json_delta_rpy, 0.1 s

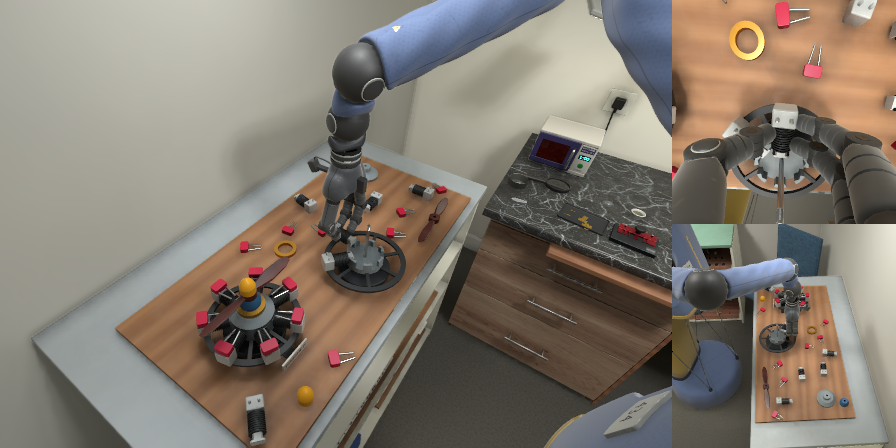R 695 -173 103, 0 0 -100, 23 -97 0, 18, tips 0 -21 175, 15 22 177, -15 18 177. Base. Camera 249 267 672, 54 -51 -66, -66 -75 4

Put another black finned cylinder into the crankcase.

{"arm": {"position": {"x": -0.4, "y": -0.9, "z": -0.5}, "rotation": {"roll": 0.1, "pitch": 1.0, "yaw": 0.5}, "grip": 0.03}}
